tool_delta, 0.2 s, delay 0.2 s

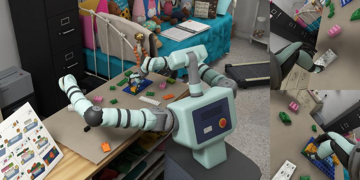R -9 1036 1701, 0 100 0, -81 0 58, 27, tips 13 20 104, 20 60 105, 6 60 105. L -329 1033 1549, 1 100 0, 6 0 -100, 50, tips 13 -8 104, 20 -71 105, 6 -71 105. Base. Camera 1092, 0 53 85, 100 1 0

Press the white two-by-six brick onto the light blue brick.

R502497504500500502485t501511497i499494499m500494498 L500500500500500500499t500500500i500500500 B500500500
